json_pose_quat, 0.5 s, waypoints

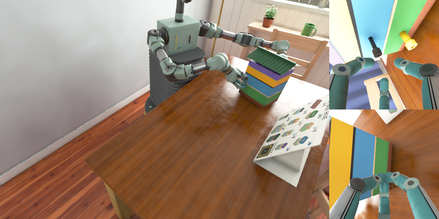R 668 48 142, 39 66 -65, -38 -52 -76, 0, tips 0 -6 147, 7 5 147, -7 5 147. L 679 377 132, 59 -72 -38, -54 0 -84, 43, tips 0 30 147, 25 -14 146, -26 -14 147. Base. Camera 1231 -863 807, -62 40 -68, 52 86 3
{"right": {"position": [0.668, 0.048, 0.142], "rotation": [0.410, -0.867, 0.267, -0.096], "gripper": 0.000, "thumb": [0.000, -0.006, 0.147], "index": [0.007, 0.005, 0.147], "middle": [-0.007, 0.005, 0.147]}, "left": {"position": [0.679, 0.377, 0.132], "rotation": [0.074, -0.438, 0.704, -0.554], "gripper": 0.043, "thumb": [0.000, 0.030, 0.147], "index": [0.025, -0.014, 0.146], "middle": [-0.026, -0.014, 0.147]}, "base": [0.000, 0.000, 0.000]}

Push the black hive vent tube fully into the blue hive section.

{"right": {"position": [0.689, 0.121, 0.134], "rotation": [0.463, -0.821, 0.334, -0.010], "thumb": [0.000, -0.001, 0.145], "index": [0.002, 0.001, 0.145], "middle": [-0.002, 0.001, 0.145]}, "left": {"rotation": [0.078, -0.441, 0.705, -0.550], "gripper": 0.044}}
